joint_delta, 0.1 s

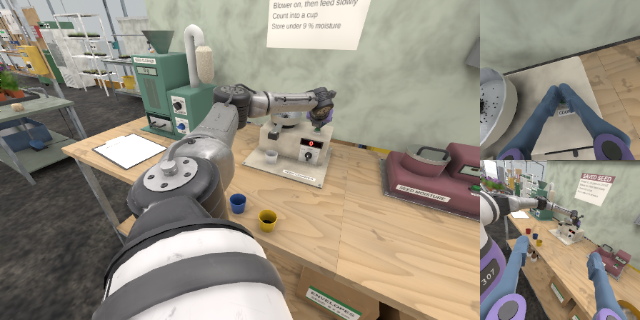R joints 44 19 -7 125 -79 81 -14, 373 -72 375, -1 99 -12, 100 1 1, 100. L joints 97 69 -103 63 56 -49 -125, 614 727 167, 54 54 -65, 70 -71 0, 0. Torso joints 261. Camera 66 85 491, 24 80 -55, 96 -29 0

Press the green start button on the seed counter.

L488500498502492510514500
